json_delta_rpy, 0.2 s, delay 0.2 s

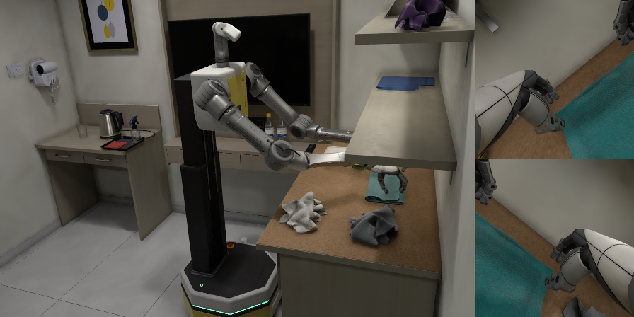R 839 -41 62, 25 3 -97, 96 11 26, 42, tips 14 21 134, 25 80 136, 6 80 135, -11 81 131. L 840 193 60, 25 -4 -97, -96 12 -26, 42, tips 14 -21 134, 24 -80 135, 6 -80 135, -11 -81 132. Base. Camera 884 -1787 887, -37 85 -36, 92 38 -7

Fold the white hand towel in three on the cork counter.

{"right": {"position": {"x": -16.0, "y": -3.8, "z": 9.9}}, "left": {"position": {"x": -15.8, "y": 3.0, "z": 9.7}}}
